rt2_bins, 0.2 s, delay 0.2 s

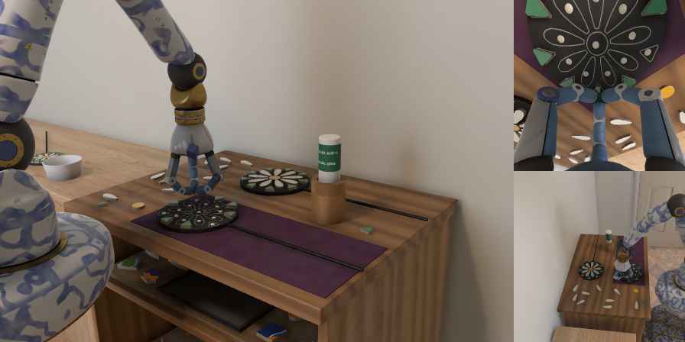R 429 -12 25, 0 1 -100, -32 95 1, 9, tips 0 -13 131, 11 6 131, -11 6 131. Base. Camera -233 -760 391, 72 62 -31, 65 -76 -3

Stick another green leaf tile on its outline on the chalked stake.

0 128 128 127 129 129 128 255 128 128 128 128 128 128 128 128 128 128 128 128
